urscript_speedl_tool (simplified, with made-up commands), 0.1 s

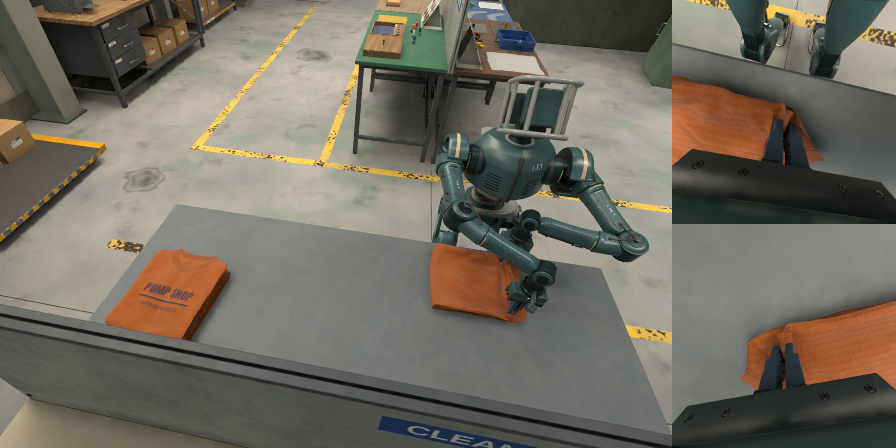R 637 1070 692, -10 100 2, -98 -10 18, 6. L 681 1069 921, -11 99 0, 97 10 -20, 5. Base. Camera 1906, 2 70 72, 100 -3 0

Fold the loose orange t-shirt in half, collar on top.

right: speedl(in_tool([0.000, 0.000, 0.000, 0.00, -0.04, -0.02]), a=5)
right: rq_move(153)
left: speedl(in_tool([0.000, -0.005, 0.000, -0.02, 0.00, 0.00]), a=5)
left: rq_move(156)
set_base([0.000, 0.000, 0.00])
